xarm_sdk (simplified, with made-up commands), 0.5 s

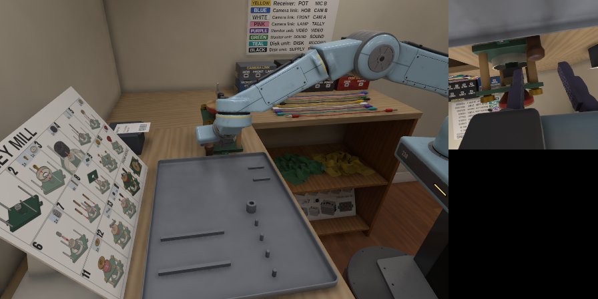R 788 30 83, 26 -63 -73, 92 39 0, 45. Camera 710 713 451, 8 -86 -50, -100 -9 0
arm.set_servo_cartesian([788.0, 30.4, 83.0, -179.8, 42.9, 113.0])
arm.set_gripper_position(531)

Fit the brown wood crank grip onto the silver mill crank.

arm.set_servo_cartesian([803.2, 4.2, 51.9, -179.8, 42.9, 113.0])
